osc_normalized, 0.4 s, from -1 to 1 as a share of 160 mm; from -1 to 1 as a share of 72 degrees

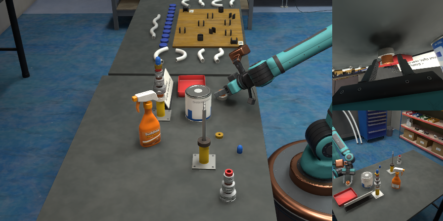R 468 -170 31, 50 -61 -61, 77 64 0, 53. Camera 939 1421 967, -12 -84 -53, -99 17 -4

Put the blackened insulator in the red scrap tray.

[-0.151, 0.257, 0.085, 0.005, -0.002, 0.066, -0.31]
